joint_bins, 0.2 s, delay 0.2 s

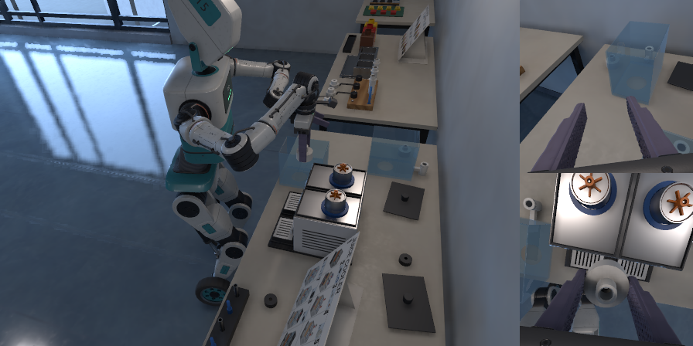R joints 105 52 -82 104 104 -106 66, 431 -251 1052, 0 0 -100, -21 -98 0, 55. L joints 75 22 -88 121 20 -112 -80, 522 97 968, 82 23 -53, 27 -96 0, 55. Torso joints 340. Base. Camera 393 -1277 1809, -9 77 -63, 100 7 -6

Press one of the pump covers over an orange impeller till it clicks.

128 128 128 129 128 128 129 89 128 128 128 129 128 127 128 109 128 171 126 112
